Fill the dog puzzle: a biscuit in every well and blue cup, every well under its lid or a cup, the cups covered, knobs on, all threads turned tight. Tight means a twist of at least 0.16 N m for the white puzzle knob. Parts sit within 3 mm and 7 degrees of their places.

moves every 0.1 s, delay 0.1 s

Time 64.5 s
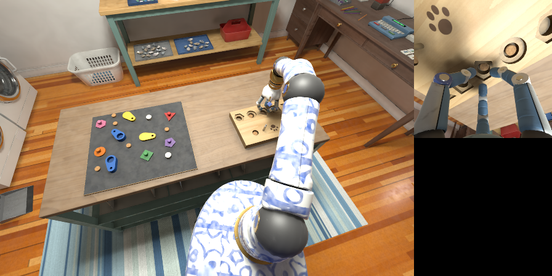C558 R579676409501600500435500576030t500477647i520511647m480511647e563583342

R490506527500515501500t500489500i510506500m491506500
R488511532500518500500t500485500i514508500m487508500
R489515530500517500500t500483500i515509500m485509500
R494517522500511501500
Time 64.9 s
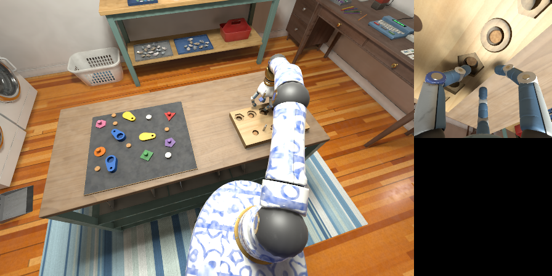C558 R575679418500600500452500588056t500463647i531518647m470518647e560593346

R499517514t500494500
R503511511
R503506511502500499500
R504504511
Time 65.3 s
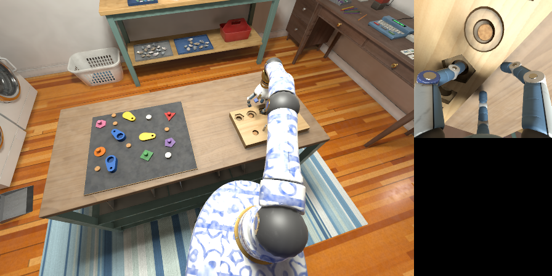C558 R573685420500600500458500591074t500455646i539522647m461523646e559604348

R505503512501500500500m499500500
R506502514
R507500515
R506492516t500497501
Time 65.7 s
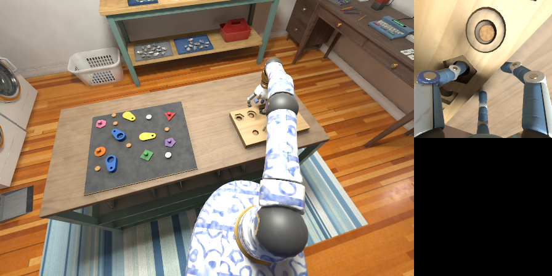C558 R574685419500600498458502591073t500457646i539522647m461522646e559606348

R505483516
R504481515
R503488512
R502493510
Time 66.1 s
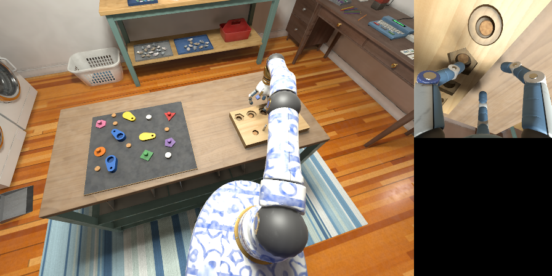C558 R575679421500600500458500591075t500454647i539522647m461522646e559603348

R502494509
Rt500501500
hold
hold
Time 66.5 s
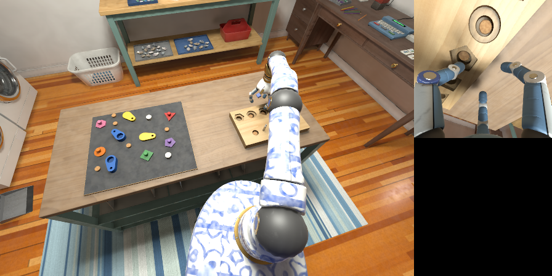C558 R575677421500600501458499591075t500454647i539522647m461522646e560601347

hold
R501503508
R501506507
R501509506499500500500
R501512506
